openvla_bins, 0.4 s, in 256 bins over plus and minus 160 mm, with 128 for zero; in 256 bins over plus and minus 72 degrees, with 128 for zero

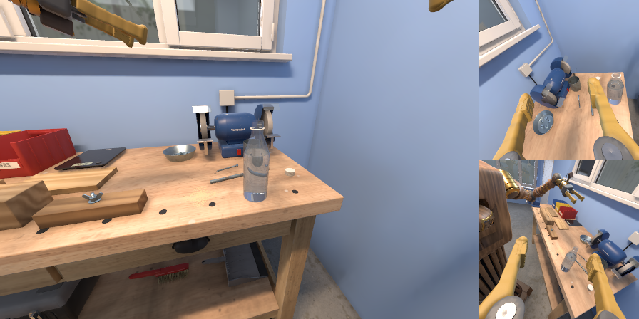R 235 -181 143, -93 17 32, 23 -38 90, 100. L -223 -258 333, 69 1 72, 66 40 -64, 93. Camera 271, -1 -92 -39

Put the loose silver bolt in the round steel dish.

128 128 128 128 128 128 255 161 168 172 123 130 133 204
